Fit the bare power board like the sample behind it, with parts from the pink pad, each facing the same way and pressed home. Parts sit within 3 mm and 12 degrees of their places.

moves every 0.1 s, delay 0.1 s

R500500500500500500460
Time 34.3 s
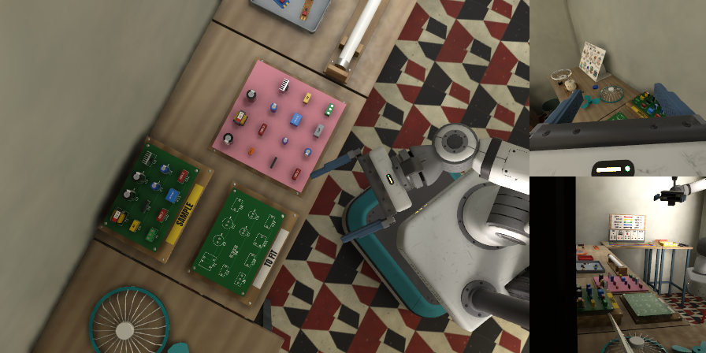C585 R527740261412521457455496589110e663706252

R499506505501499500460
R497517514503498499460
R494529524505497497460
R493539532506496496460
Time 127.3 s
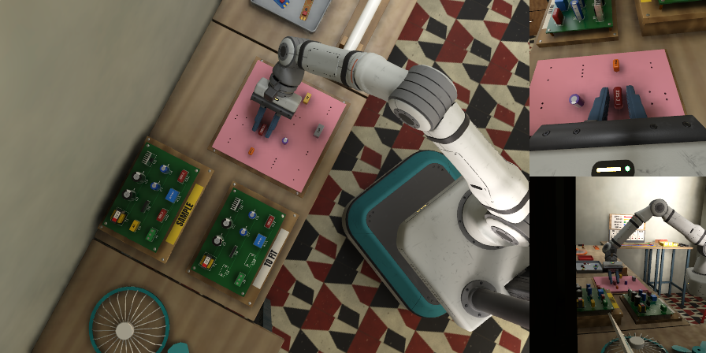C585 R497850312465564432411499545021e571748312

hold
hold
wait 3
R500494500
R500486499
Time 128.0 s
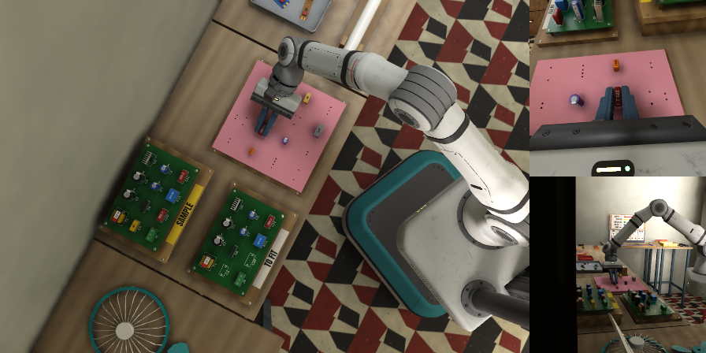C585 R497850312465564431411499545012e571748312

R500473494
R499465485
R497469469
R495481454
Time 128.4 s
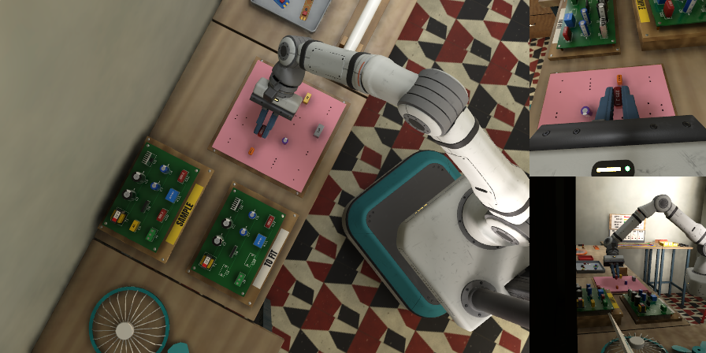C585 R496839308465564432411499545012e574742308

R494493445
R495497444
R495499444
R494499444
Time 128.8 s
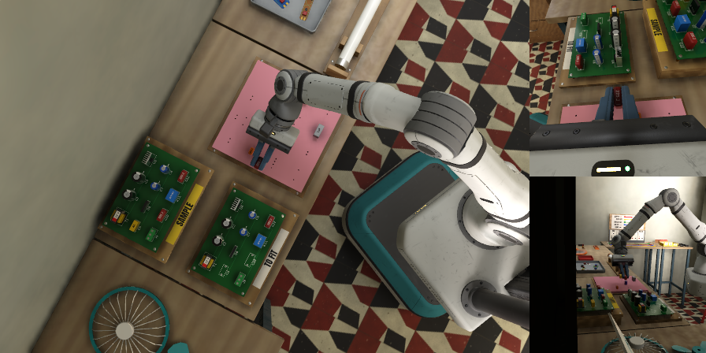C585 R495836286465564432411499545012e575734296

R494499444
R495498445
R495499445
R494499444
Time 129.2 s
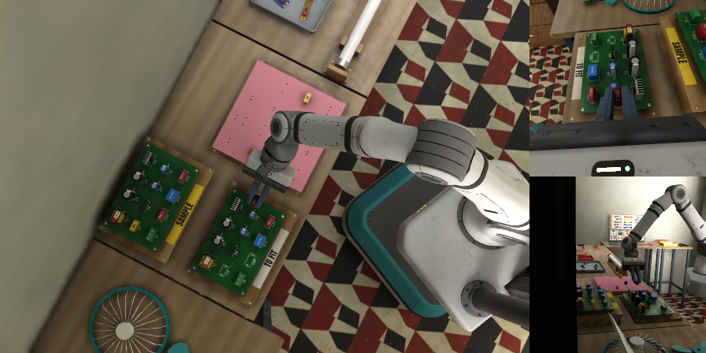C585 R493836263465564432411499545012e574730285

R494499444
R495500445
R496505448
R495511454
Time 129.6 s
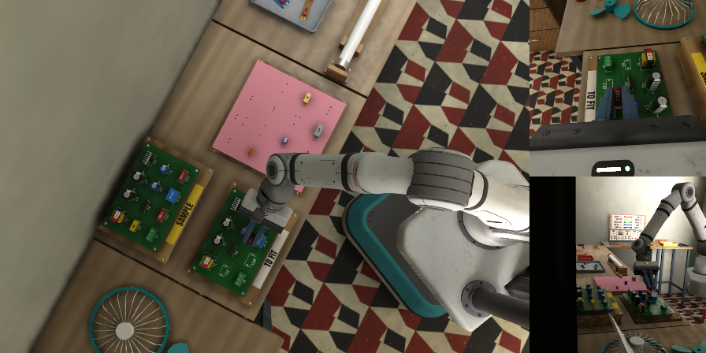C585 R491836240465564432411499545012e573728273

R497519470
R499524486
R500518497
R500509500
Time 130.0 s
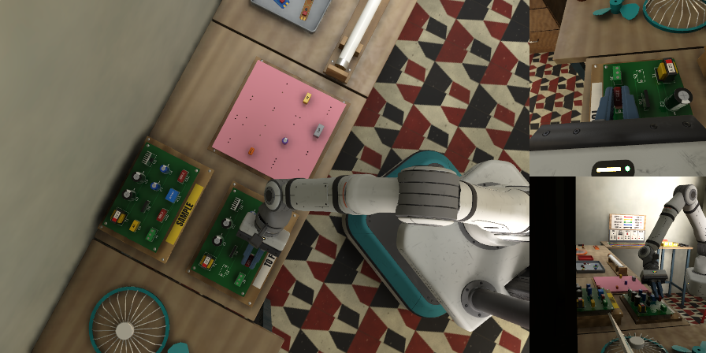C585 R490844230466564432411500545012e568732266

hold
hold
hold
R500502500
R500504501
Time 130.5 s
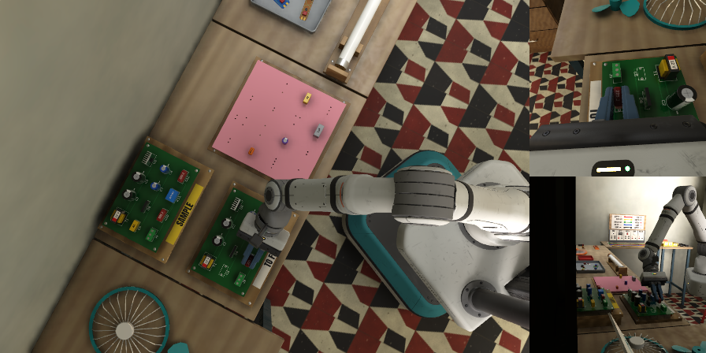C585 R490845230465564432411499545012e567733266

R500506501
R500507500
R499509499
R499511498
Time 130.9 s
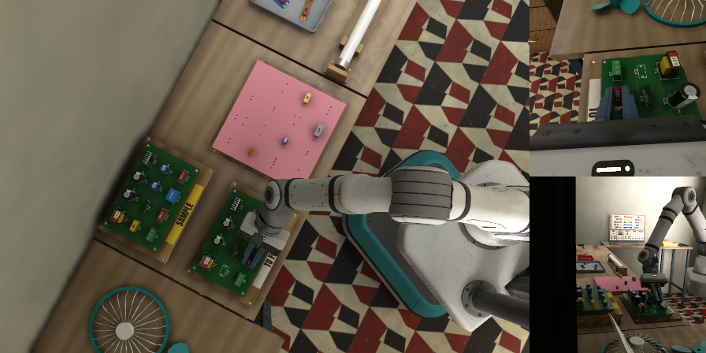C585 R490847230465564431410499545012e566734266

R498513497
R498514497
R498514497
R498513497
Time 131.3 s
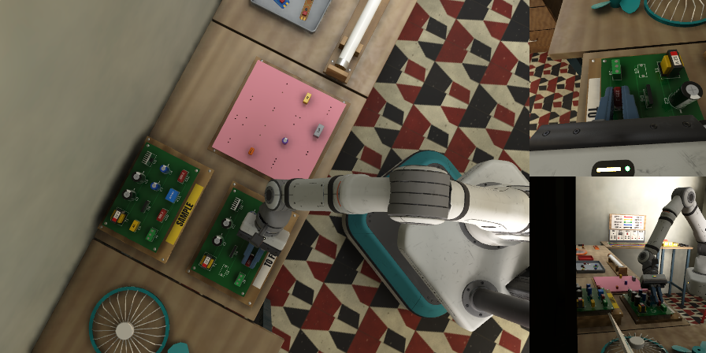C585 R490848230465564431410499545012e565735266

R498509498
R499505499
R500502500
R500499501
hold
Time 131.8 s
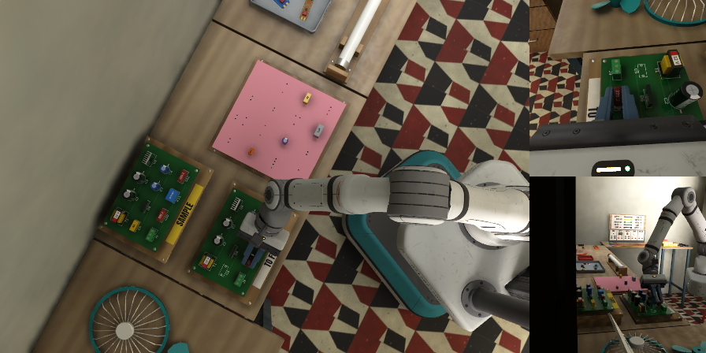C585 R490848230465564431410499545012e565735266

hold
R500499501501500500510
hold
hold
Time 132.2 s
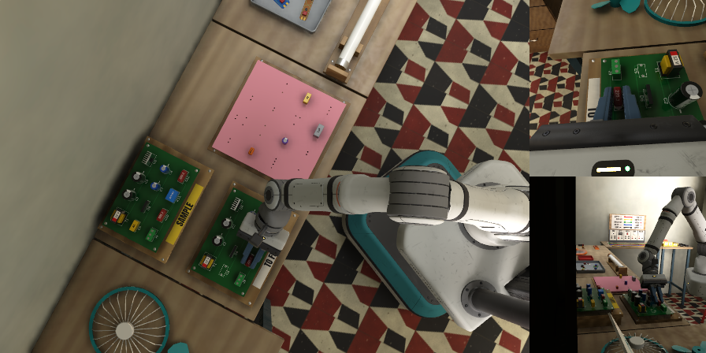C585 R490848230466564431410499544020e565735266

hold
hold
hold
R501488502
R503477507
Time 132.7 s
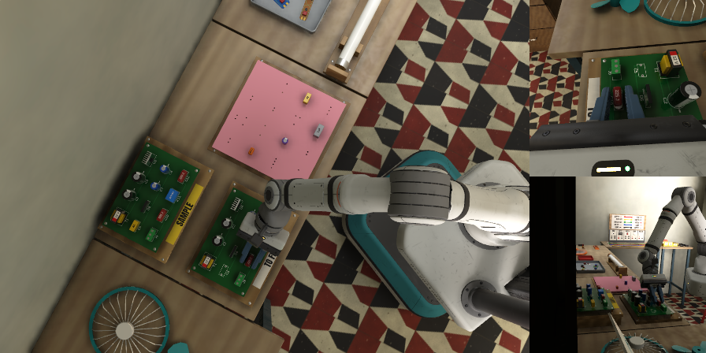C585 R490848230466564432410499545022e566735266

R508473521501500500500
R514480536503500498506
R517490548503500498500
R519497552504500498500
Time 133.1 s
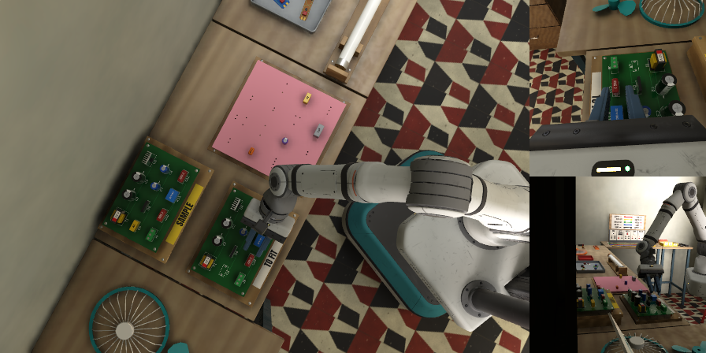C585 R494838240466566433411499545028e572728270

R519502553504500498500
R519503552505500497500
R519503553505500497500
R519503553506500497500
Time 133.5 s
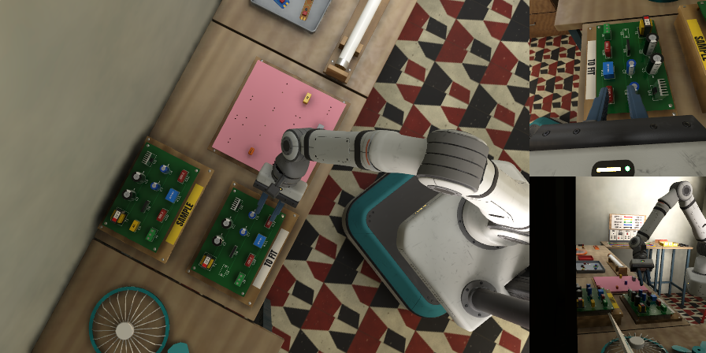C585 R501839262468571437411499545028e577726280

R520502553506500496500
R520502553507500496500
R519503554507500496500
R519503553506500497500
